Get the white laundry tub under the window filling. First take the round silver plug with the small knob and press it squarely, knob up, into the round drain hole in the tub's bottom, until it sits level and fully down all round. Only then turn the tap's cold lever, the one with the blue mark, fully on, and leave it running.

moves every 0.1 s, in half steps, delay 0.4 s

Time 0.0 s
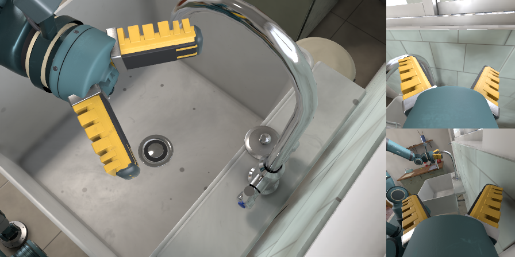C566 R420579171565507576575511435087e332527174 L497577289590507457457521412087e389519311

hold
L500502500
L504510500502500502500
L510524501505498507500
L516540501509496511500e533500493
L520556504511496513500e545500490
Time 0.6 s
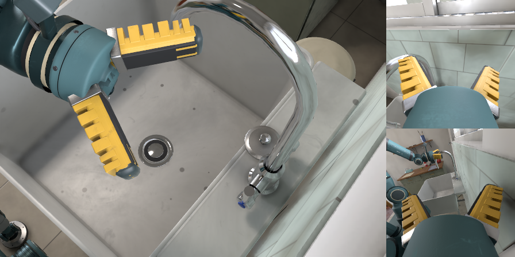C566 R420579171565507576575511435087e332527174 L497577289590507457457521412087e389519311

L524570506513496517500e557506493
L523586510514496521500e564510498
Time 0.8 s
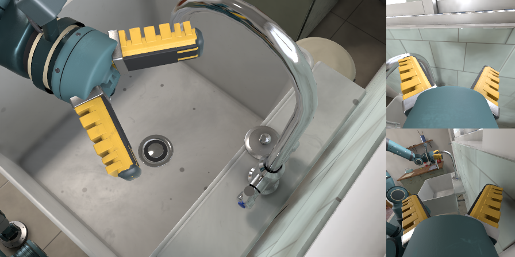C566 R420579171565507576575511435087e332527174 L497579289590508457457521412087e389519311

L523600512514494523500e572516504
L519608516512494525500e577522513
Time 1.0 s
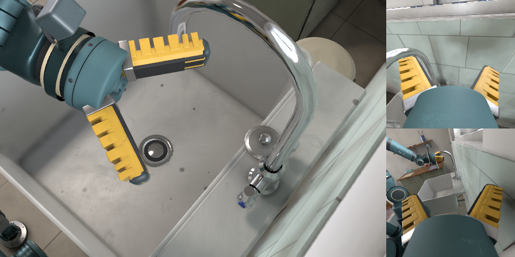C566 R420579171565507576575511435087e332527174 L499584289590514459457523413087e392519310

L512612519510496527500
L506616523509496529500
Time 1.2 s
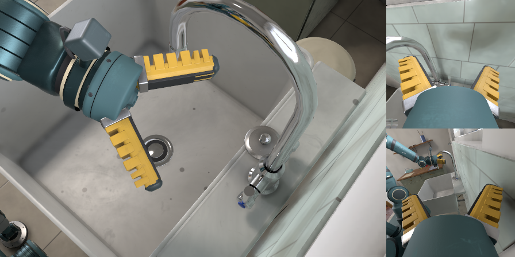C566 R420579171565507576575511435087e332527174 L503594290589524462456524413087e402520310

L498612520506496527500e565542540
L492606519502496524500e556546551
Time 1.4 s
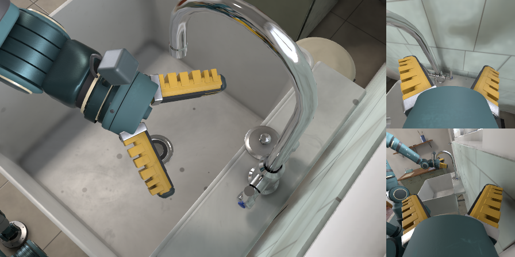C566 R420579171565507576575511435087e332527174 L505606292588534465456524413087e410522311

L488600523500494524500e547550558
L488590519498496524500e539550558
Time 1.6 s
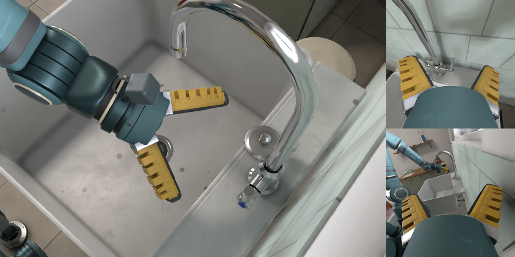C566 R420579171565507576575511435087e332527174 L506615294585541467455523414087e415524312

L487574515496496520500e527546555
L485562513495496516500e517544552
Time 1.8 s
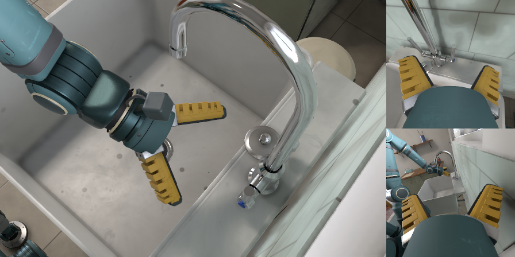C566 R420579171565507576575511435087e332527174 L505630296580552469454520413087e425531319

L487548513493496511500e510538545
L491536511493496509500e505532539
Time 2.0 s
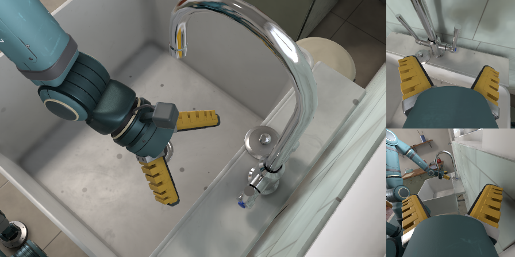C566 R420579171565507576575511435087e332527174 L504638298577557470455516412087e428534323

L493524505495498506500e502524528
L494516503498500504500e500516518
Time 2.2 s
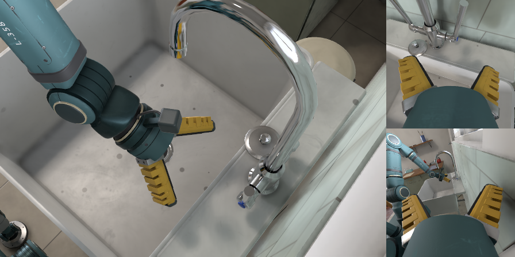C566 R420579171565507576575511435087e332527174 L502647300573562470455511411087e432541331

Le499506508
hold
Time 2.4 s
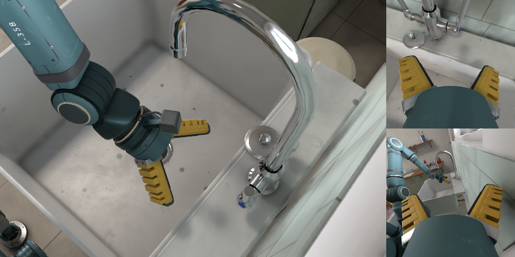C566 R420579171565507576575511435087e332527174 L501651301571564470456507410087e432545335

hold
L497522508501504508460
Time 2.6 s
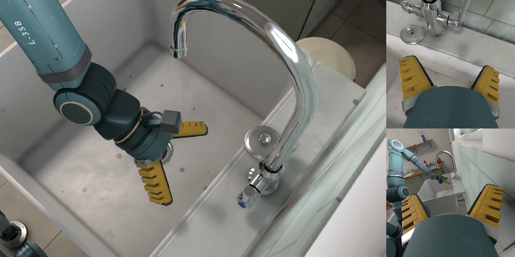C566 R420579171565507576575511435087e332527174 L501653301570564469456505410087e432547338

L494546518503512516460
L495566534504516520460
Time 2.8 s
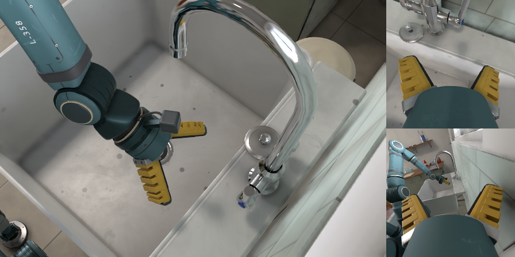C566 R420579171565507576575511435087e332527174 L501653302570565469456505410087e432547338

L500574546504516520500
L513574557504514518500
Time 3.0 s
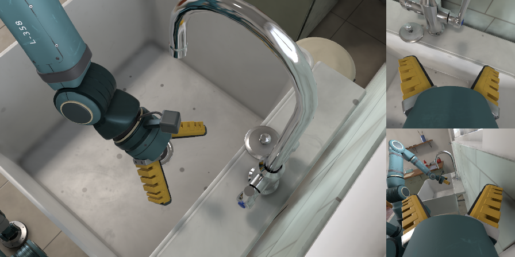C566 R420579171565507576575511435087e332527174 L500654302568566469455504411087e433548339

L528560569505510512463
L545536576502506502500e448616594
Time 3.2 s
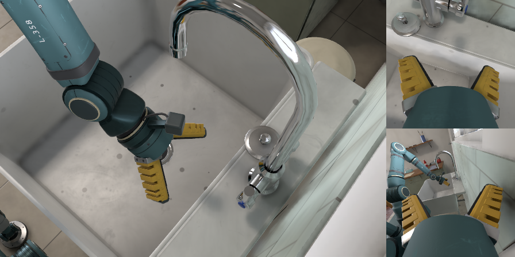C566 R420579171565507576575511435087e332527174 L500659304563570466451503413087e433550341

L560504574497502492500
L567474562493502485500
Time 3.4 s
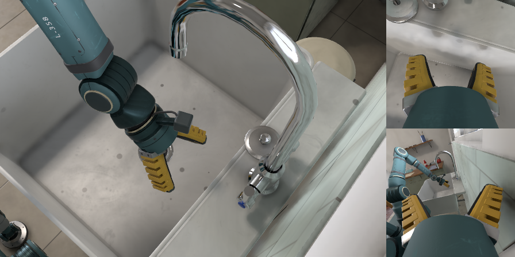C566 R420579171565507576575511435087e332527174 L501669311554576464444500417051e433562351

L570452552490504481500
L565434534488512479500
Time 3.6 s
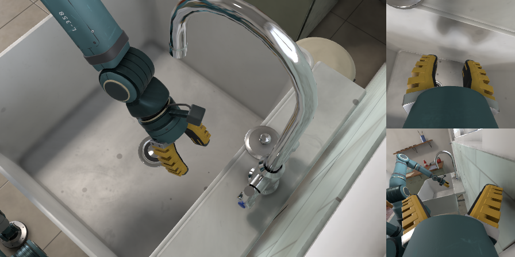C566 R420579171565507576575511435087e332527174 L504674317551578464443499418049e431569356

L557424519488520481500
L542426502489526485500
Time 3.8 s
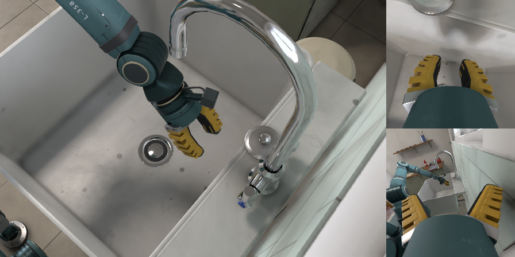C566 R420579171565507576575511435087e332527174 L513672326555574461442500419038e421587369

L527438490491528491500
L517452485492526495500
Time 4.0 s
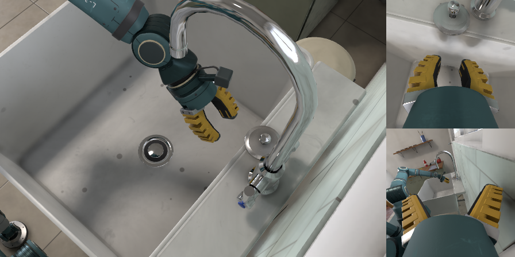C566 R420579171565507576575511435087e332527174 L519667330558569457440501420038e418593371

L509466485494520497500
L505480490496512500500
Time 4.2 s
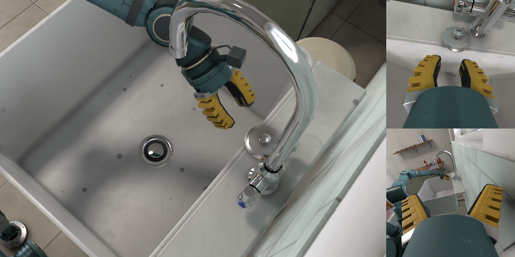C566 R420579171565507576575511435087e332527174 L525657331558563448432502427038e416606373

L503490494498506500500
L500498498
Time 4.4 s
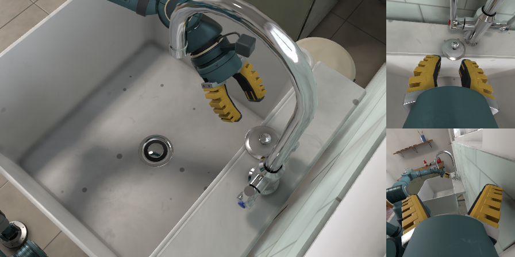C566 R420579171565507576575511435087e332527174 L527651330553560440425501434038e418609372

hold
hold
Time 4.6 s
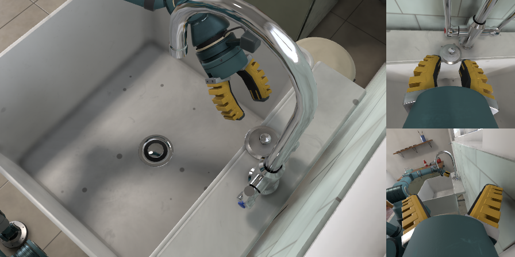C566 R420579171565507576575511435087e332527174 L527649329550559437422500438038e420610372

L509510485
L521522472
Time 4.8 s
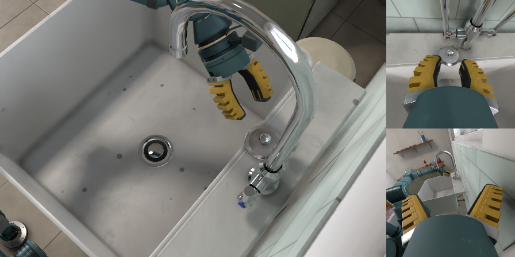C566 R420579171565507576575511435087e332527174 L527649328550559436421500439038e420611372

L527530464
L527528466
L523524470e527508486
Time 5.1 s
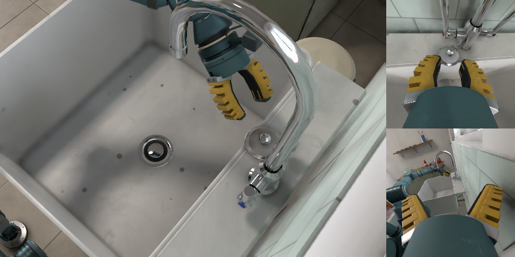C566 R420579171565507576575511435087e332527174 L527649328550559436421500439038e421611371

L518522474e523504488
L516518479
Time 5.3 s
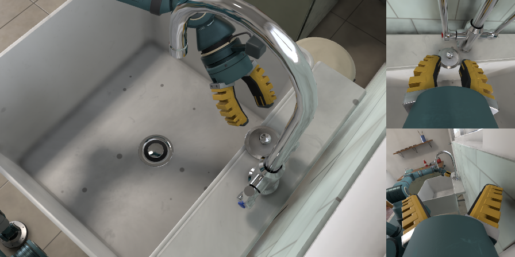C566 R420579171565507576575511435087e332527174 L529651325550559436421500439038e422612371

L513514485
L507512491
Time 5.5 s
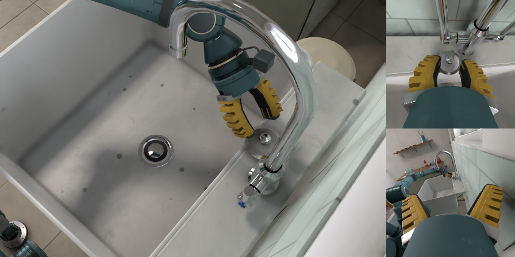C566 R420579171565507576575511435087e332527174 L532654322550559436421500439038e426614369

L505508494
hold
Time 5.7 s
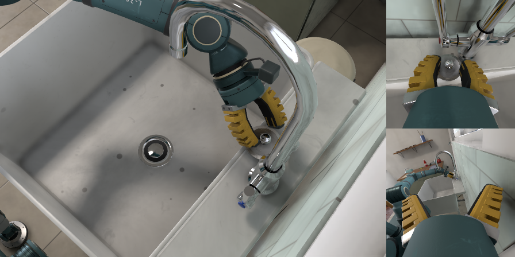C566 R420579171565507576575511435087e332527174 L535657318550559436421500439038e429614367

hold
hold
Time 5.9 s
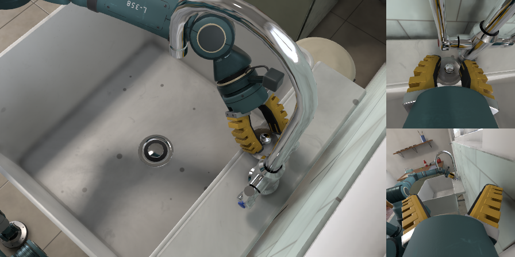C566 R420579171565507576575511435087e332527174 L536658317550559436421500439038e431615366

L500500500500500500472
hold
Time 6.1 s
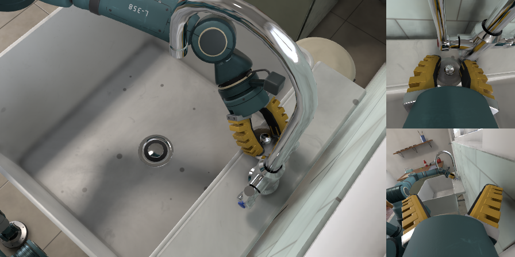C566 R420579171565507576575511435087e332527174 L536659316550559436421500439038e431616366

hold
hold
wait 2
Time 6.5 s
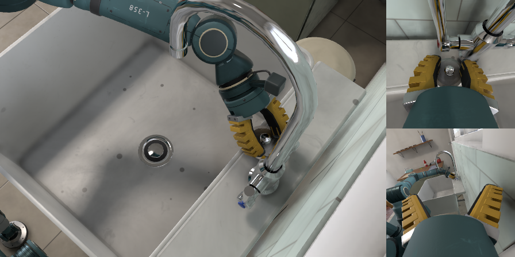C566 R420579171565507576575511435087e332527174 L537659316550559436421500439038e431616366

hold
hold
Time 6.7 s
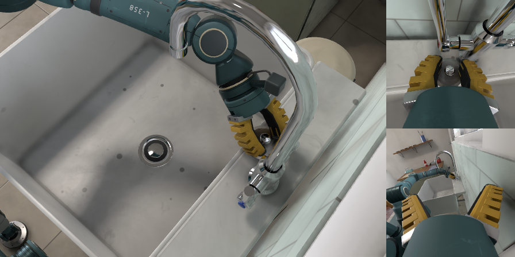C566 R420579171565507576575511435087e332527174 L537659316550559436421500439019e431616366

hold
hold
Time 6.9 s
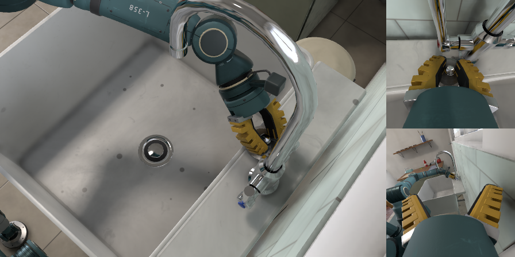C566 R420579171565507576575511435087e332527174 L536659316550559436421500439018e431616366

L488486517500498500500
L475470538500492500500
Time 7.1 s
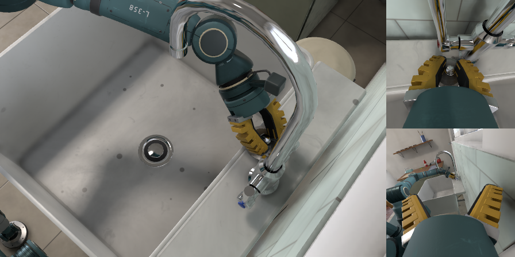C566 R420579171565507576575511435087e332527174 L537659316550559436421500439018e431616366

L467458559502482498500
L466460567504474498500
L470478568508468503500
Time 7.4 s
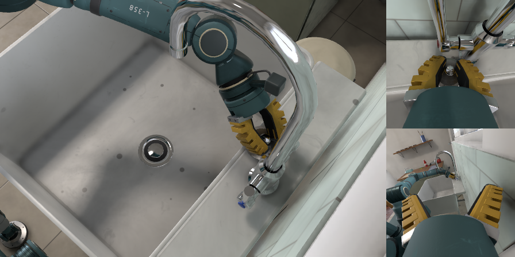C566 R420579171565507576575511435087e332527174 L536659316550559436421500439018e430615367

L477504554509468509500
L485538539509468515500
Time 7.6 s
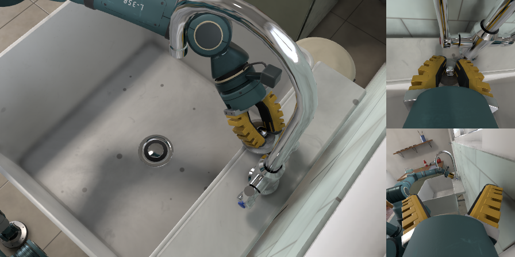C566 R420579171565507576575511435087e332527174 L533655322553559439424501435018e424610370

L488566525508468519500
L485590511508472523500e549442470
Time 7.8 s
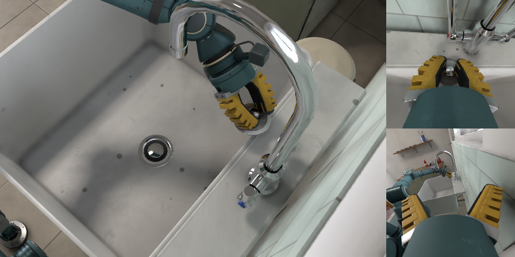C566 R420579171565507576575511435087e332527174 L529651329559560446432502427018e418603372

L482604500506476523500e561454463
L478608494504480520500e568472460
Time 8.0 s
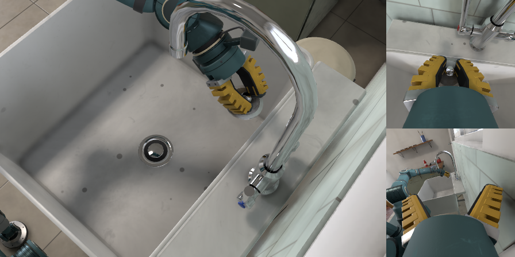C566 R420579171565507576575511435087e332527174 L527653335563564456441502420018e418596372

L473606490502482518500
L465602487501482514500
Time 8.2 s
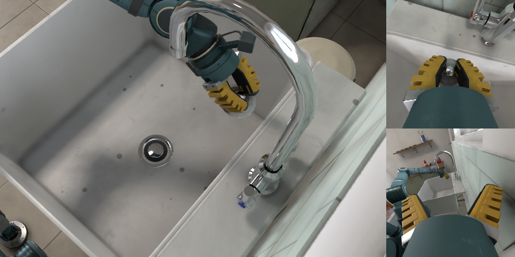C566 R420579171565507576575511435087e332527174 L526661337562570465450501413018e422590369

L457602486501482510500
L447596489499482508500
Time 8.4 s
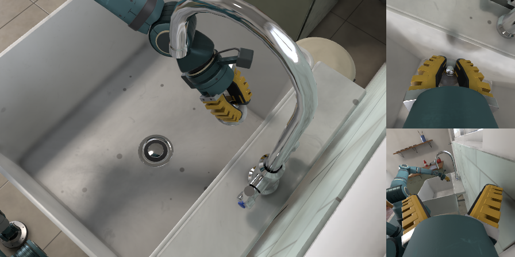C566 R420579171565507576575511435087e332527174 L524673336559575471457498410018e429587365

L436592494500482504500e558516455
L424584499500482498500e536530475
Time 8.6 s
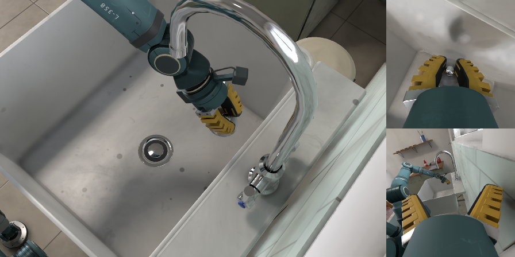C566 R420579171565507576575511435087e332527174 L521684335556579475464496407018e436586360

L415576505499482494500e521536490
L411562508499480490500e503546508
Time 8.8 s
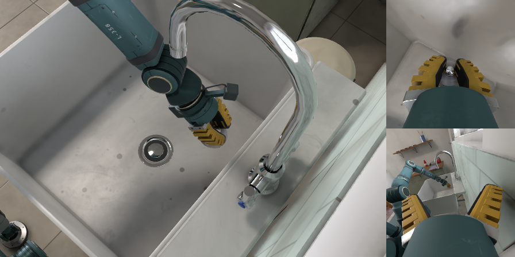C566 R420579171565507576575511435087e332527174 L516695333555580478470495405018e445586353

L403556509499478486500e486554525
L400542513502478482500e473552534
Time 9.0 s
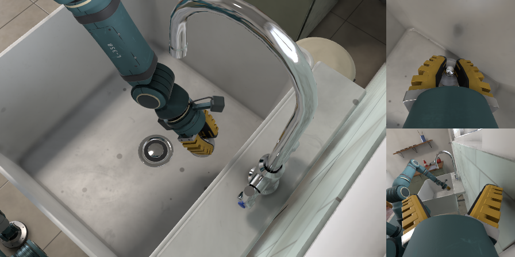C566 R420579171565507576575511435087e332527174 L511702333556581480475494403018e447587352

L396534517502478480500e460558541
L398522521504480478500e452558542
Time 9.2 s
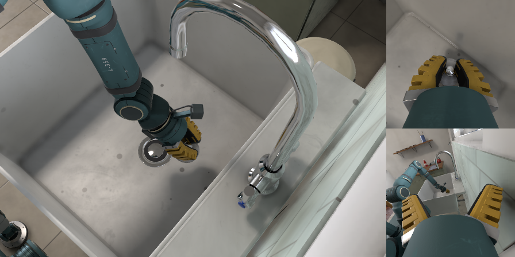C566 R420579171565507576575511435087e332527174 L500712333560579485483494402018e449593351

L404514520506480478500e446556541
L420508519506482480500
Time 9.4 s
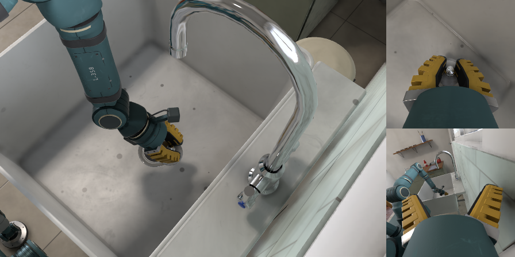C566 R420579171565507576575511435087e332527174 L489717335565575490491495401018e447599355

L436504516505486484500
L463500511503492490500
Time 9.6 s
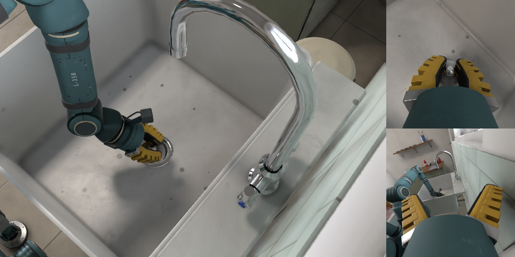C566 R420579171565507576575511435087e332527174 L478720337571570496499496400018e442606359

L483500507503496494500
L494502501
